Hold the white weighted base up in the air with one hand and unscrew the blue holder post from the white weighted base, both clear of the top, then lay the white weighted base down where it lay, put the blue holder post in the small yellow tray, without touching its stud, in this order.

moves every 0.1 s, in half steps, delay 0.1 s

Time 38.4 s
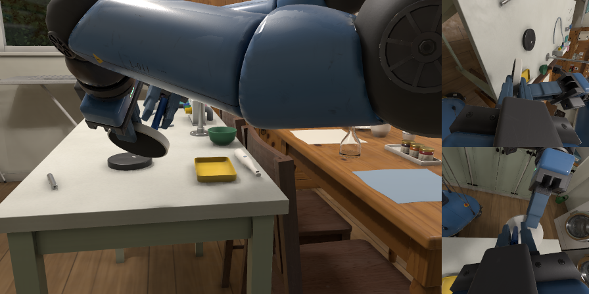C514 R477525401486558420409460487023e553473408 L468528395498565576523426564015e532495302

R497498500475580432500
R497498500476578433500 L502492499
R497498500476578433500
R498500501475580432500
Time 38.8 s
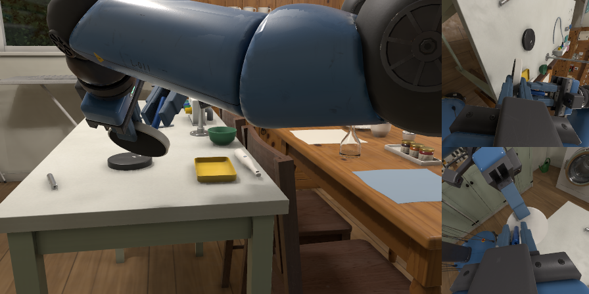C514 R476525401467555423412512546023e563485403 L468528396498565576523426564015e532495302

R500502503473580433500
R500502503474580435500
R500500503476578433500
R500502503475578432500
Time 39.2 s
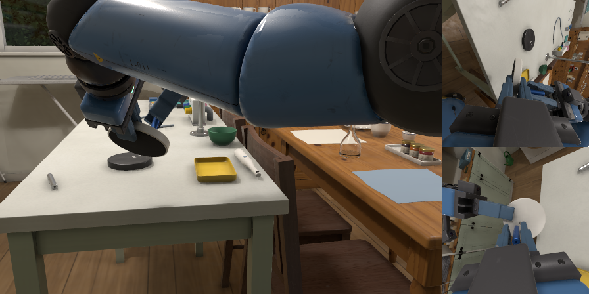C514 R476525402454562437471556577023e571493397 L468528396498565576523426563015e532495302

R503502503475580432500
R504502502475580432500
R504502502476582430500
R504502502475582429500
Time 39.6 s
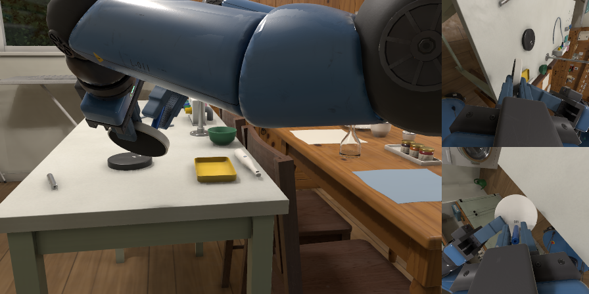C514 R476526403456576452548565559023e572494394 L468528396498565576523426563015e532495302

R507500502475582429500
R507500499475584429500
R507500499475584429500
R509498498475582429500
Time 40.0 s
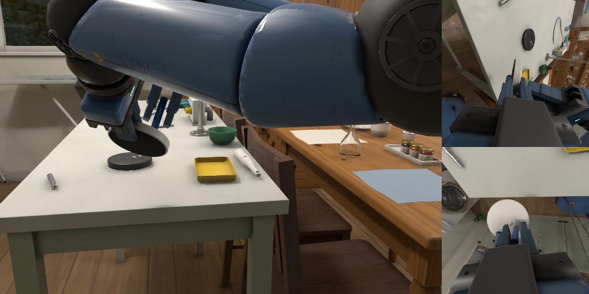C514 R477527403473587459595530501023e564490394 L468528396498565576523426563015e532495302

R509496498475582429500
R507496496475584429500
R506496495476584430500
R506496495476582430500
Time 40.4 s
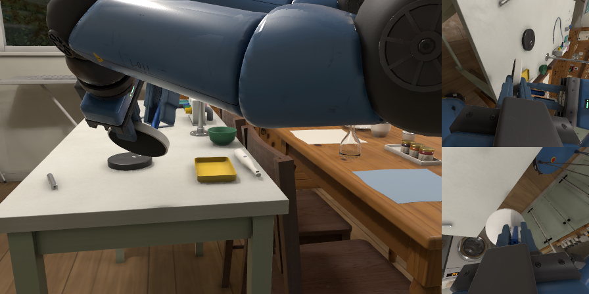C514 R478527403493587452577474442023e555481398 L468528396498565576523426563015e532495302

R506494495475582429500
R503494495477576435500
R502494496481564445500
R503494497488544462500
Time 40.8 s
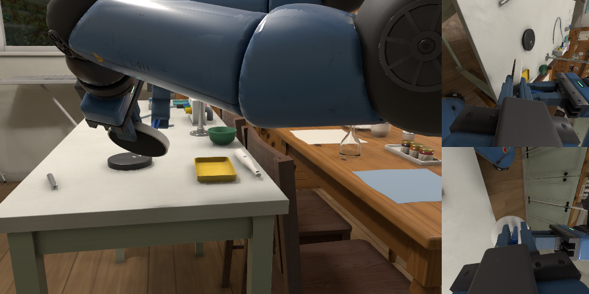C514 R478526401503577437509437423023e548471404 L468528396498565576523426563015e532495302

R502496499495520483500
hold
hold
hold
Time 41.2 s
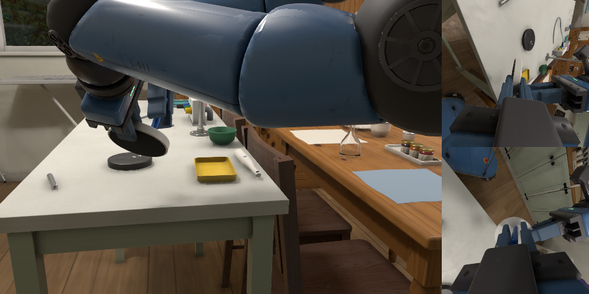C514 R478526401503573431482433428023e547467406 L468528396498565576523426564015e532495302

R503498500502496506477
R503500500505488512500
R503500500510470526500
R503500500513450542500
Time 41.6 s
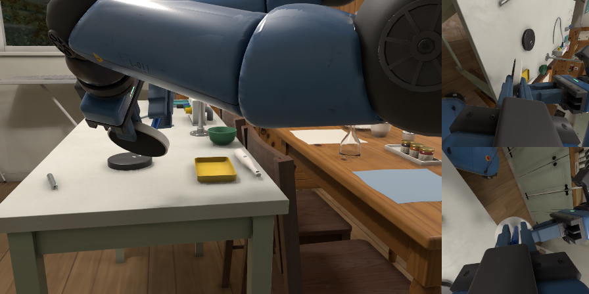C514 R478526402503574433488434426023e547469405 L468528396498565576523426563015e532495302

R501502502520434557500
R501502502524424567500
R500500503524418570500
R498500501525416571500
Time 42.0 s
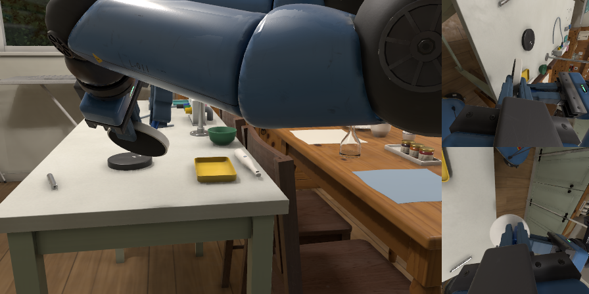C514 R478527402499584445548452426011e551476400 L468528396499565576523426563015e532495302

R496500501525416571500
R497500500525418571500
R497498500525418571500
R496496498525416571500
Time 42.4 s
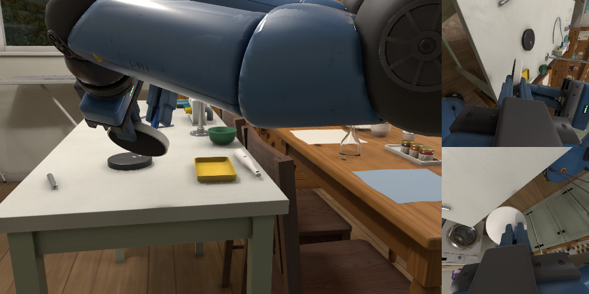C514 R477527403482589457595505470011e560486396 L468528395499565576523426563015e532495302

R496496498525416571500
R497496497525418571500 L502494499503498500500
R499496496525418571500
R499494496525418571500
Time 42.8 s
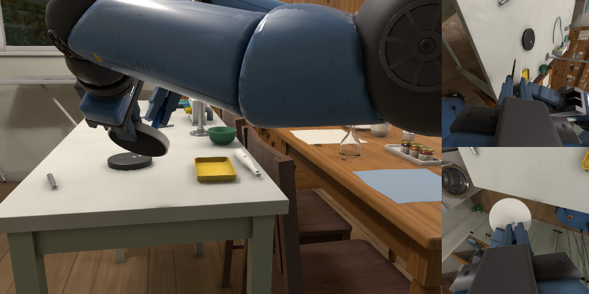C514 R476526403462582456577554534011e569493394 L468528395498565576523426563015e532495302

R500494494525418568500
R500494494525420568500
R502494493525420568500
R503494495524422567500
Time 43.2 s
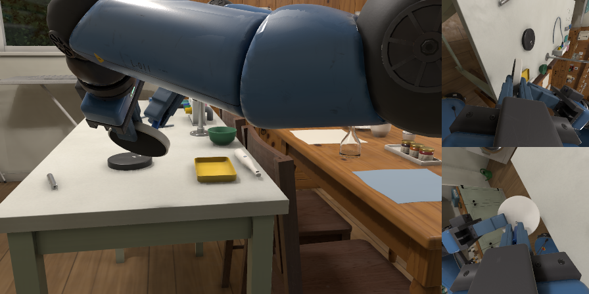C514 R475526402453570446517567572011e572494395 L468528395498565576523426563015e532495302

R506496495524422567500
R506496495525420568500
R506496495525420568500
R507498496525422568500
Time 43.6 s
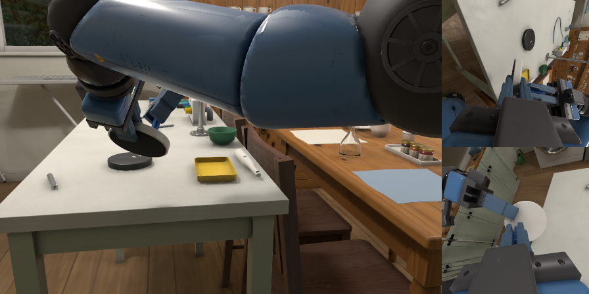C514 R476525401459556428434536566011e567489401 L468528396498565576523426564015e532495302

R507498496525422568500
R509498498525422568500
R509498498525420568500
R508500501525418571500
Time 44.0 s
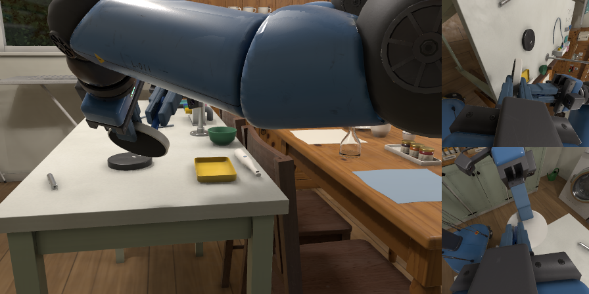C514 R477525401478554419403484516011e557478407 L468528396498565576523426563015e532495302

R507498502524424567500
R507498505520436557500
R505496503513456539500
R504496502506482519500
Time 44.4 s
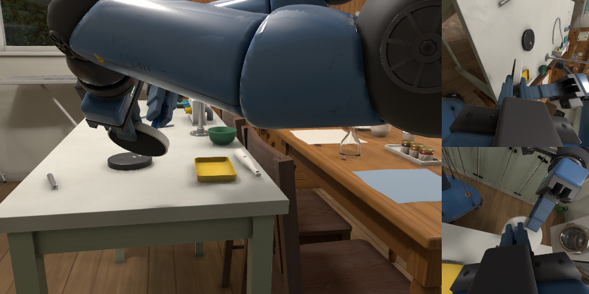C514 R478525401494561421424446464011e548467409 L468528396498565576523426563015e532495302

R503496500501496504500
hold
hold
hold
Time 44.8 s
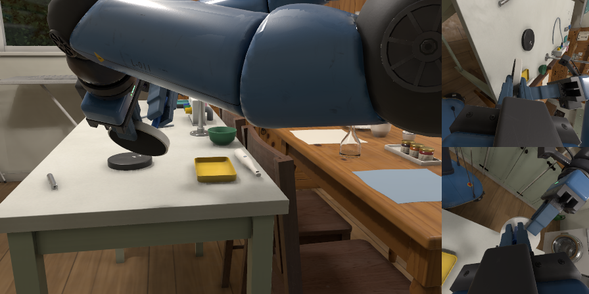C514 R478525401497564423437439452011e547466409 L468528396498565576523426563015e532495302

R503496500499504496512
R503496500496512490500
R500496500492530475500
R500496500486550459500
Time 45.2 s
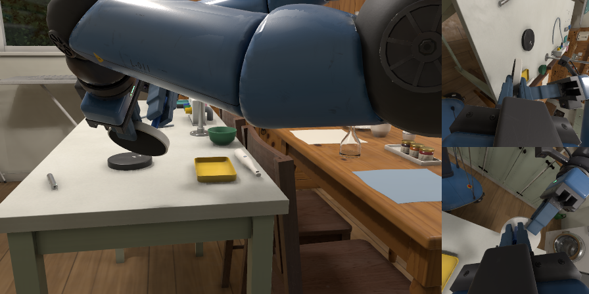C514 R478525401497563422433441455011e548466409 L468528396498565576523426563015e532495302

R499496498481566445500
R497496497477576435500
R497496497475578432500
R497498497475578432500
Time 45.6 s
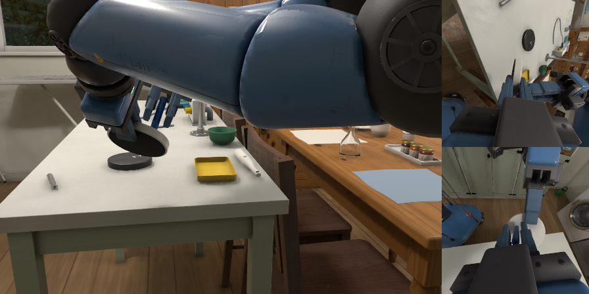C514 R477524401482556419404471500023e555475408 L468528396498565576523426564015e532495302

R496500498476578433500
R497500500476580433500
R498500501475580432500
R498500501475580432500
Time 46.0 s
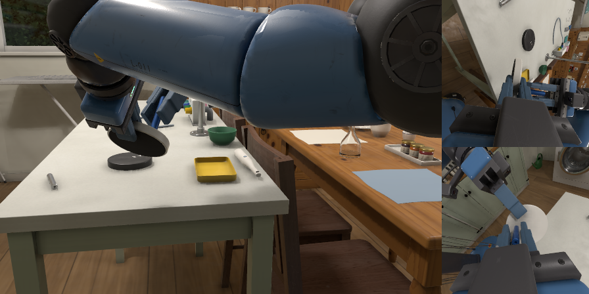C514 R476525401463555425421524557023e565487402 L468528396498565576523426563015e532495302

R498502501476578433500
R498502501476578433500
R500502503475578432500
R503502503475580432500
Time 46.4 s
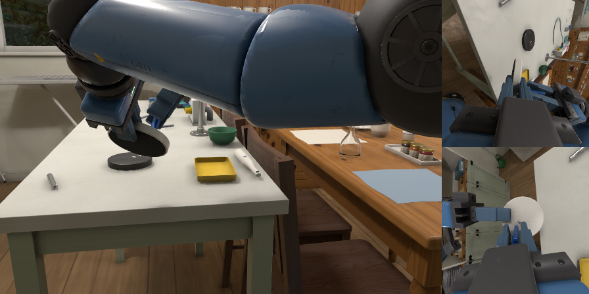C514 R476525402454563438478559577023e572494396 L468528396498565576523426563015e532495302

R504502502475580432500
R504502502476580430500
R504500502475582429500
R507500502475584429500
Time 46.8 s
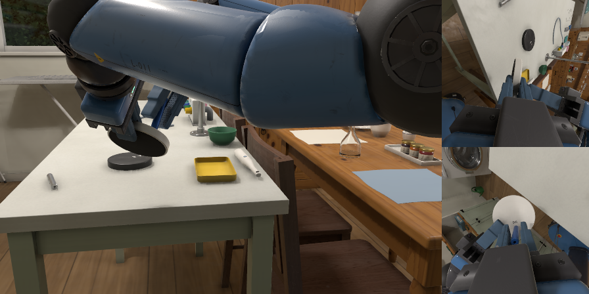C514 R476526403459579454562561549023e570494394 L468528396498565576523426563015e532495302

R507500499475582429500
R507500499475582429500
R509500498475582429500
R509498498475582429500
